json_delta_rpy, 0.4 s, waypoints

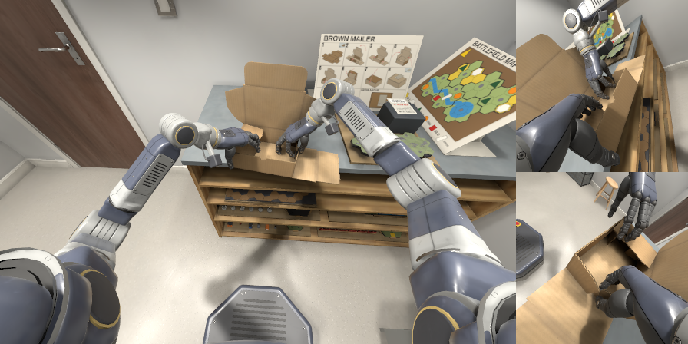R 591 -110 876, 2 -19 -98, -2 98 -19, 25, tips 17 48 122, 21 62 125, 2 113 122, -13 110 120, -29 108 100. L 522 77 916, 17 -15 -97, -59 78 -23, 92, tips 15 3 125, 22 -101 125, 3 -108 123, -13 -102 121, -28 -97 106. Base. Head 3 51. Camera 103 5 1366, 62 4 -78, 6 -100 0

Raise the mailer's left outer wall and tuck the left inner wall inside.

{"right": {"position": {"x": -0.5, "y": -1.0, "z": -7.5}, "rotation": {"roll": -1.1, "pitch": 0.8, "yaw": 0.3}, "grip": 0.10, "thumb": {"thumb_x": 0.2, "thumb_y": 13.0, "thumb_z": -6.1}, "index": {"index_x": -0.5, "index_y": -11.5, "index_z": -3.5}, "middle": {"middle_x": 1.4, "middle_y": -3.9, "middle_z": 1.4}, "ring": {"ring_x": -0.1, "ring_y": 0.7, "ring_z": 0.6}, "little": {"little_x": -0.1, "little_y": 0.1, "little_z": 0.1}}, "left": {"position": {"x": 13.2, "y": 16.3, "z": -23.9}, "rotation": {"roll": 5.9, "pitch": 7.2, "yaw": -17.1}, "grip": 0.81, "thumb": {"thumb_x": 0.1, "thumb_y": 0.4, "thumb_z": 0.4}, "index": {"index_x": -0.8, "index_y": 6.0, "index_z": 0.8}, "middle": {"middle_x": 2.4, "middle_y": 24.9, "middle_z": 4.2}, "ring": {"ring_x": 0.1, "ring_y": 8.3, "ring_z": 1.9}, "little": {"little_x": -0.1, "little_y": -0.2, "little_z": -0.1}}, "base": {"forward": 0.6, "left": 0.2, "turn_left": 0.0}}
